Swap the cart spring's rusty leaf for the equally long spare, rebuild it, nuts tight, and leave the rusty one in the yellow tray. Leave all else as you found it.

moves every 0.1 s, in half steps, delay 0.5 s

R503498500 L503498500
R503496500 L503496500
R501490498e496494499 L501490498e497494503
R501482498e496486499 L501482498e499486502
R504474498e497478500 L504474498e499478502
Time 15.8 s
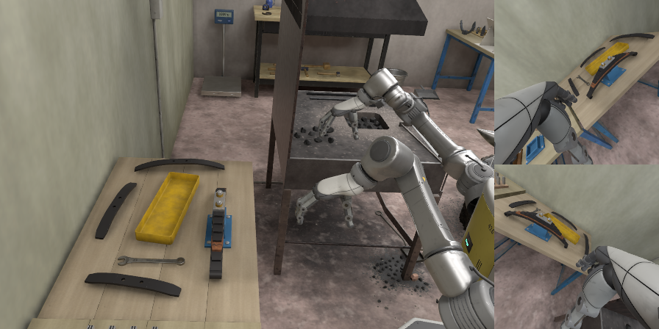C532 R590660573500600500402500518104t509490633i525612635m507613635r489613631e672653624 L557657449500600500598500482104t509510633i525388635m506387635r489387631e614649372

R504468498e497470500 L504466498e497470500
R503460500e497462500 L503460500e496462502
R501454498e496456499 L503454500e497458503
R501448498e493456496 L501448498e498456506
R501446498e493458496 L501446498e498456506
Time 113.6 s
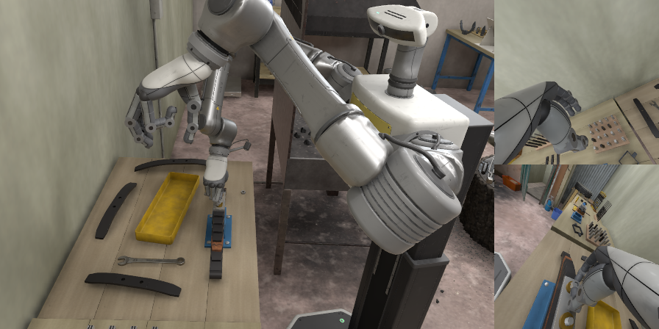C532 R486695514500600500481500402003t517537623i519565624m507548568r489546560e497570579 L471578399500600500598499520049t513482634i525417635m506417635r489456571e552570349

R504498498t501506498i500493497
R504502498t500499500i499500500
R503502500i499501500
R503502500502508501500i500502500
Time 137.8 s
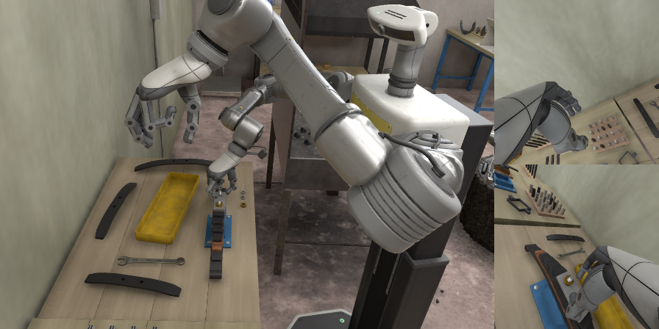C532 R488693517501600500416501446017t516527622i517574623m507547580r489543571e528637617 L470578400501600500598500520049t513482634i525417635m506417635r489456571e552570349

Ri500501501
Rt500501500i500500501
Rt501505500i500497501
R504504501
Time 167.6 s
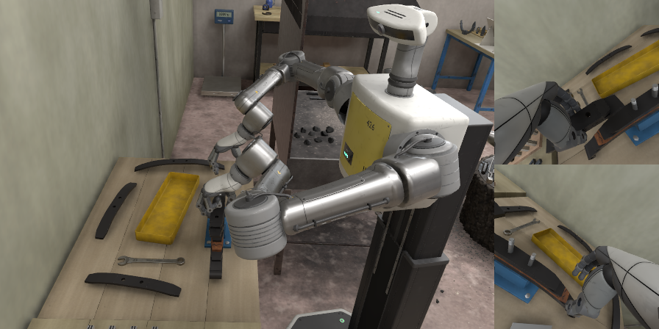C532 R490691552500600500400500499050t513518634i525584636m507584635r488584632e551618633 L486683480500600500600500501031t514475634i527428635m508428635r489454560e511620394

R498522445 L504490389t506457482e574470416
R501536466 L504490392t506457482e580466418
R503548484 L504492395t506457482e583472426
R503554497 L505492400t506457482e578470438
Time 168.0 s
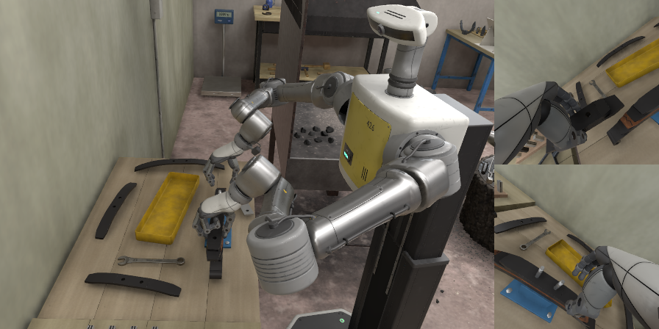C532 R488689531500600500400500498050t513518634i525584636m507584635r488584632e534640619 L487682457500600500600500501031t514475634i527428635m508428635r489454560e521616372

R502550501 L503490412t506457482e569466451
R502546501e510510501 L502494428t506457482e554476465
R502530501e510516498 L500492452t506457482e537484479
R502518501 L501494472t506457482e521488489
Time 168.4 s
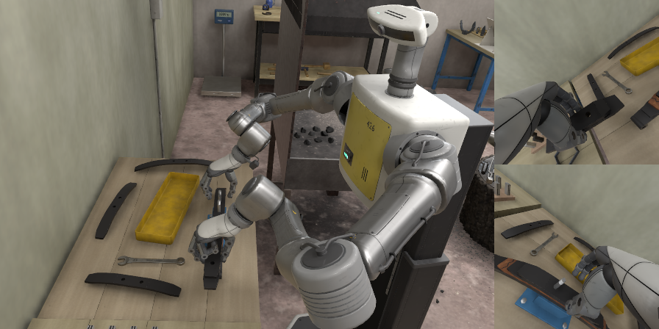C532 R487695520500600500400500498050t513518634i525584636m507584635r488584632e526652608 L487681433501600500600499501031t514475634i527428635m508428635r489454560e538610352

R502508501 L502492489499498502500t506457482
Lt506457482
Lt506457482
Lt506457482
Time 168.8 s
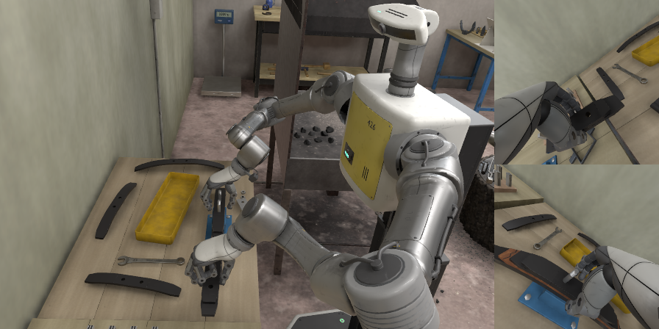C532 R487705520500600500400500498050t513518634i525584636m507584635r488584632e529655607 L487680415501600500600499501031t514475634i527428635m508428635r489454560e554604341

Lt506457482
Lt506457482
Lt506457482
R503498503 L502494504t507457482
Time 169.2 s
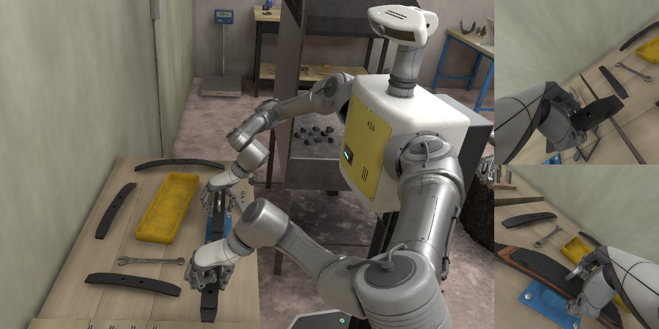C532 R487707520500600500400500498050t513518634i525584636m507584635r488584632e531658607 L487680413500600500600500502031t514475634i527428635m508428635r489454560e557603339

Lt507457482
R502498501 Lt507457482
Lt507457482
Lt507457482
Rt501504500i500496500m500496500r500496500 Lt507457482
Rt501505500i500494500m500495500r500495500 Lt507457482
Rm500495500r500494500 Lt507457482
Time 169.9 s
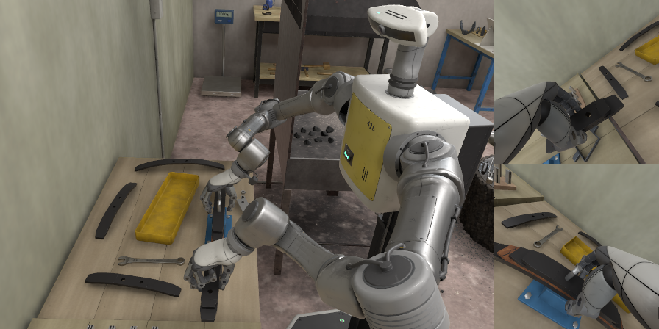C532 R487707520500600500400500498050t513518634i525584636m507584635r488584632e531658607 L487680413500600500600500502031t514475634i527428635m508428635r489454560e557603340

Rt501504500i500494500m500495500r500494500 Lt507457482
Rt501504500i500494500m500495500r500494500 Lt507457482
Ri500494500m500495500r500494500 Lt507457482
Rt501504500i499500500m500495500r500497500 Lt507457482
Rt500508498i499494498m500498499r500498499 Lt507457482
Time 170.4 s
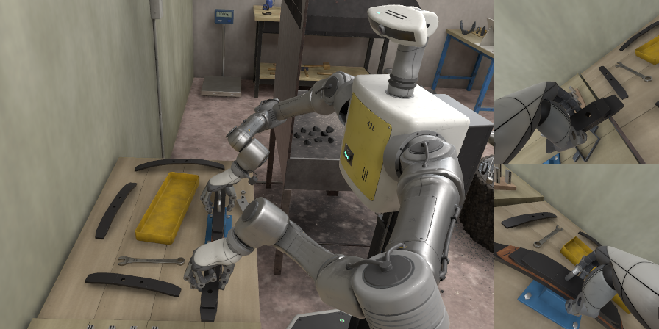C532 R486707520500600500400500498044t514520634i525580636m506581635r489581632e531658607 L487680413500600500600500502031t514475634i527428635m508428635r489454560e557603340

Rt502525493i498485495m500494497r500495499 Lt507456482
Rt504540485i498476492m500489495r500493498 Lt507456482
Rt505542482i498474491m499487495 Lt507456482m497522490
Rt505542482i497474491m499487495r500492498 Lt508456482
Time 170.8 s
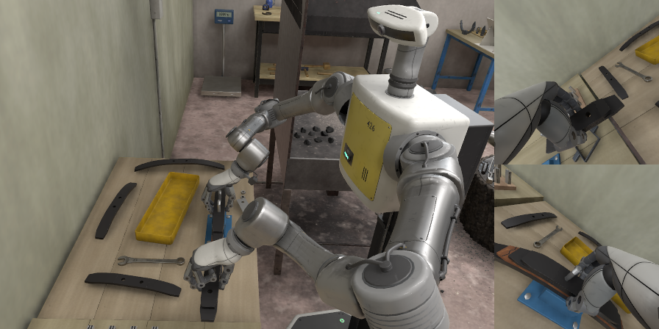C532 R486707520500600500400500498035t514524634i525575636m506575636r489575632e531658607 L487680413500600500600500502031t514475634i527428635m508428635r489454560e557603340

Rt505542482 Lt508456482
Rt505541483m500486496 Lt508456482
Rt504541482 Lt508456482m500521491
Rt504542482 Lt507456482
Rt504542482 Lt507456482
R503494500t504542482 Lt507456482
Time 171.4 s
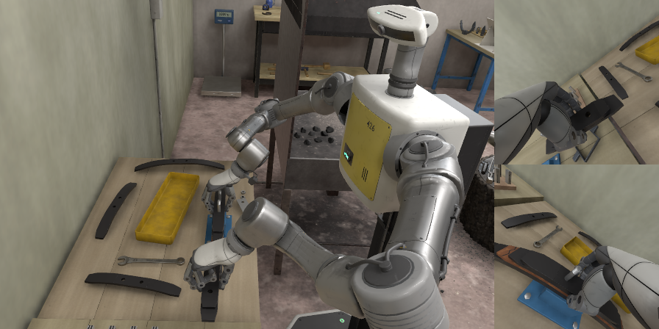C532 R486707520500600500400500498031t515527634i526574635m506574635r488575632e531658607 L487680413500600500600500502031t514475634i526428635m506428635r489454560e557603340

R503488500t504542482 Lt507456482
R503478500t504542482 Lt507456482
R503464500t504542482 L504494501t507456482
R504456501t504542482 Lt507456482
R504454501t504542482 Lt507456482
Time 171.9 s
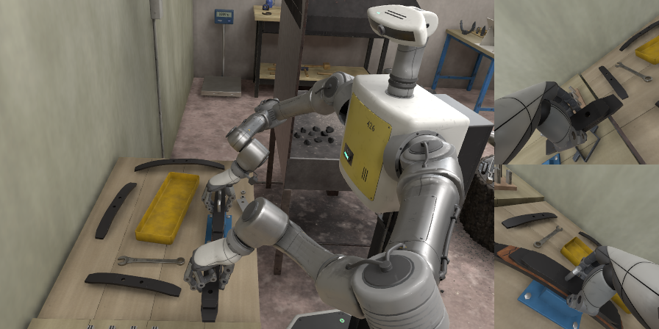C532 R486707520500600500400500498031t515527634i524574635m507574635r488574632e531658607 L487680413500600500600500502031t514475634i526428635m506428635r489454560e557603340

R503448500t504542482r501492497 Lt507456482
R503448500t504542482m499486494 Lt507456482
R503452500t503542482 Lt507456482
R504454498t503542482r500493498e486492495 Lt507456482
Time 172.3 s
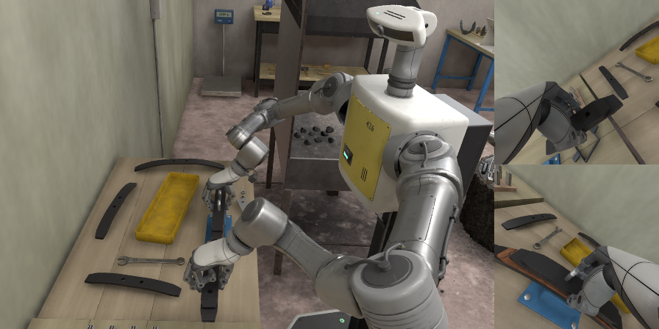C532 R486704520500600500400500498031t515527634i524574635m507574636r488574632e530656607 L487680413500600500600500502031t514475634i526428635m506428635r489454560e557603340

R507456495t503542482m500487495e485496490 Lt507456482
R511458491t503542482e479496484 Lt507456482
R520462480t503542482i499474491e472498478 Lt507456482
R532470467t503542482e457494465 Lt506456482
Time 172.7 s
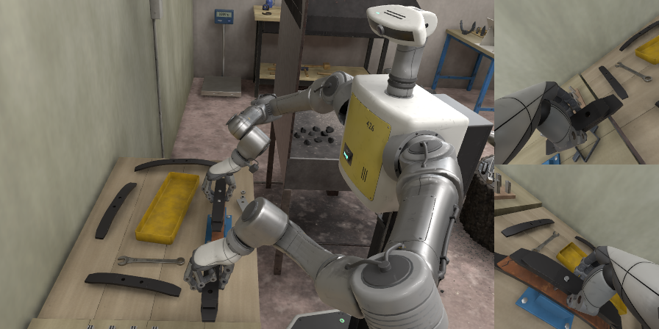C532 R486695520500600500400500498031t515527634i524574635m506574636r489574631e527652607 L487680413500600500600500502031t514475634i526428635m506428635r489454560e557603340

R544486453t503542482e443488453 Lt506456482
R550508446t503543482i497475491e442492444 Lt506456482
R550532446t503543482e449500442 Lt506456482
R546556450t503543482i496476491e457502443 Lt506456482
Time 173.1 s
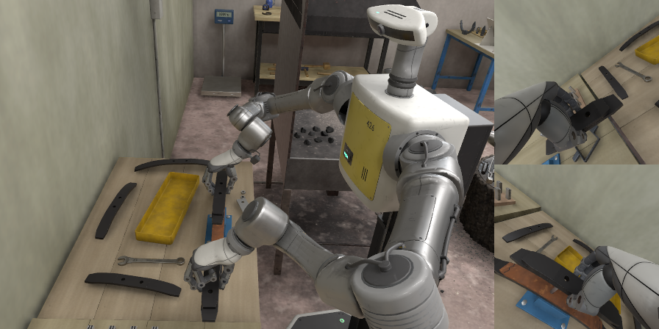C532 R487688519500600500400500498031t515527634i524574635m506574635r489573631e524651606 L487680413500600500600500502031t514475634i526428635m506428635r489454560e557603340

R543572457t503543481e463502449 Lt506456482
R539582462t503543481e467502447 Lt506456482
R535584466t503543482i498475491e467500447 Lt506456482
R528578474t503543482e468494448 Lt506456482
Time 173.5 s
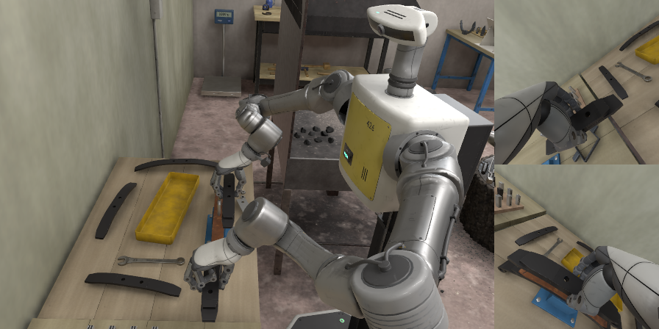C532 R495686510500600500400500499031t515526634i526573636m507574635r489574631e514650597 L487680413500600500600500502031t514475634i526428635m506428635r489454560e557603340

R521568482t503543482e468488451 Lt506456482
R513556488t503543481e472484457 Lt506456482
R508542497t503543481e482488469 Lt506456482
R504532501t503543481e493496483 Lt506456482
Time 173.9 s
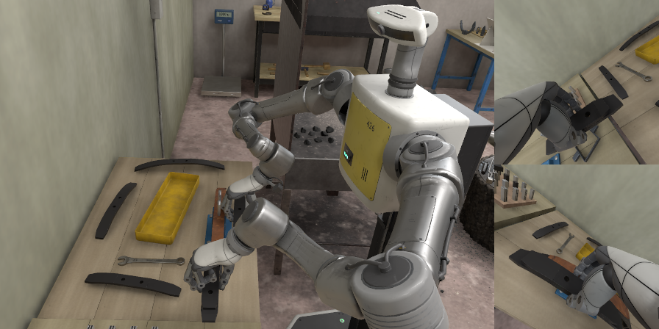C532 R504703500500600500400500499031t515526634i524573635m506574635r489574631e506651585 L487680413500600500600500502031t514475634i526428635m506428635r489454560e557603340

R503522503t503543481e494496489 Lt506457482
R503510503t503543481e492492491 Lt506457482
R502508501t501523494i498487497m500493498r500497499e494492492 Lt506456482
Rt500501500i500499500m500499500r500499500e495494496 Lt506456482
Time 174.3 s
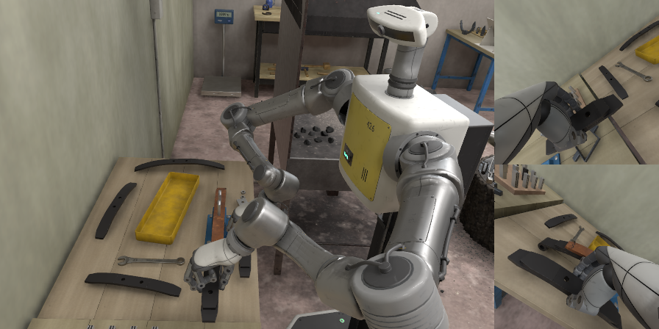C532 R508720495500600500400500498031t515526634i526573635m507574635r489574631e500651574 L487681413500600500600500502031t514475634i526428635m506428635r489454560e557603340

Rt500499500i500501500m500501500r500501500 Lt505456482
Lt505456482
Rt500500499i500501500m500501500r500501500 Lt505456482
Ri500501500m500501500r500501500 Lt505456482
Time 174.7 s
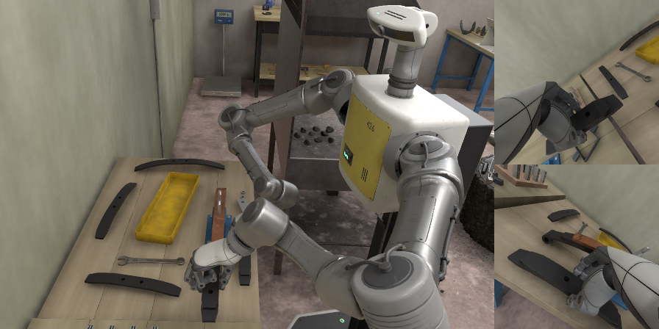C532 R509727495500600500400500498031t515526634i526573635m507574635r489574631e499650571 L487680413500600500600500502031t514475634i526428635m506428635r489454560e557603340

Rt499497500i500505500m500505500r500505500 Lt505457482
Rt499494500i500508500m500508500r500508500 Lt505457482
Rt499492500i500508500m500509500r500509500 Lt505456482
Rt499496500i499505500m500505500r500505500 Lt505456482
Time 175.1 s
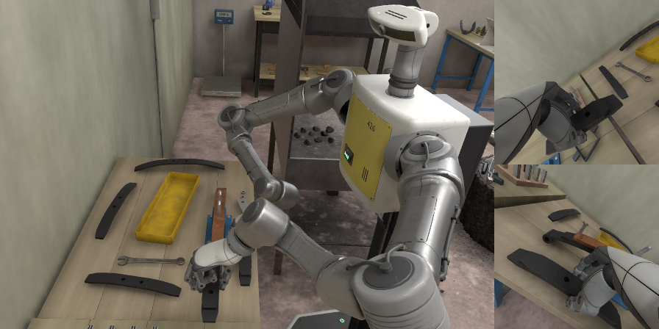C532 R509727495500600500400500498036t514523634i526575636m507575636r489575632e498650570 L487681413500600500600500502031t514475634i526428635m506428635r489454560e557604340

Rt500499500m500501500 Lt505456482
Lt505457482
Rt500501500 Lt505457482
Rt500501500 Lt505457482
Lt505456482
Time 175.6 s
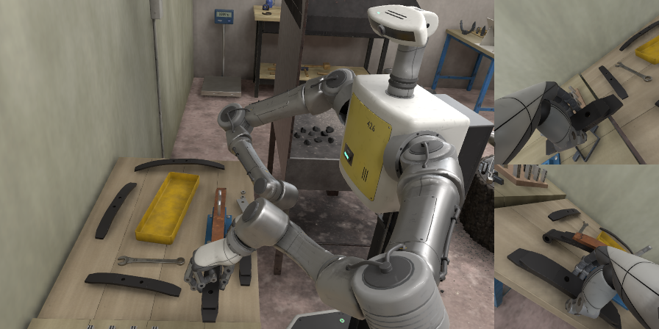C532 R509727495500600500400500498048t513518634i526582636m507583636r489583632e498650570 L487680413500600500600500502031t514475634i526428635m506428635r489454560e557603340

Lt505456482
Lt505457482
R502492501 Lt504457482
R502484501 Lt504457482
R503466503 Lt504456482
R500444506 Lt504456482
R494422510e472438502 Lt504457482
R488408516e465412504 Lt504457482
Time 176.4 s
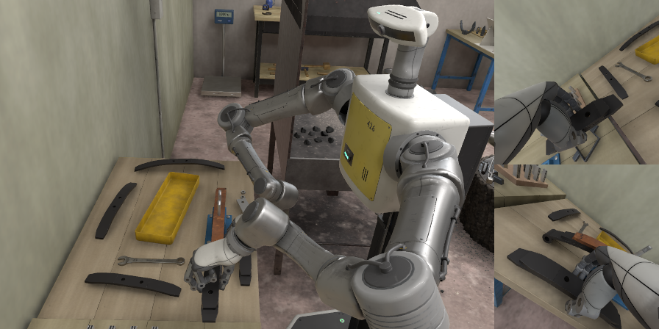C532 R509727495500600500400500498050t513518634i525584636m507584636r489584632e498650570 L487680413500600500600500502031t514475634i526428635m506428635r489454560e557603340

R482404524e473406519 Lt504457482
R476402530 Lt504457482
R471406536 Lt504457482
R469412539 Lt504457482
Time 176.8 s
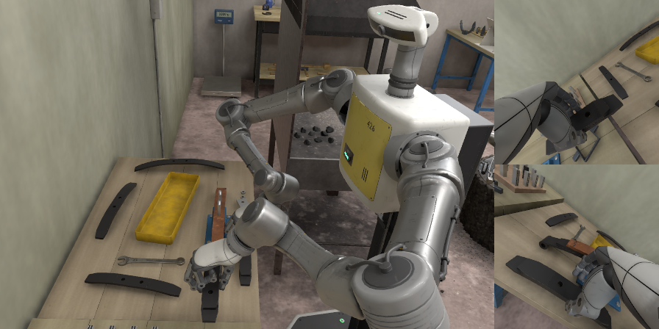C532 R508718496500600500400500498050t513518634i525584636m507584636r489584632e497646571 L487680413500600500600500502031t514475634i526428635m506428635r489454560e557603340

R465430543 Lt504457482
R461454548 Lt504457482
R457486553 Lt504457482
R457516555 Lt504457482
